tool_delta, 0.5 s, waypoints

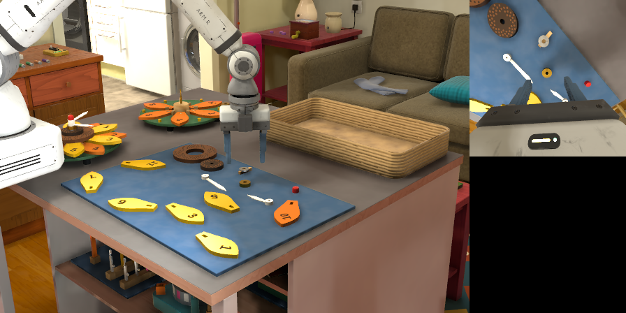R 12 546 1402, 0 100 0, 100 0 2, 67. Base. Camera 625, -1 36 93, 100 2 0

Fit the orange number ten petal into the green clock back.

R334576515499500532500 B500500500
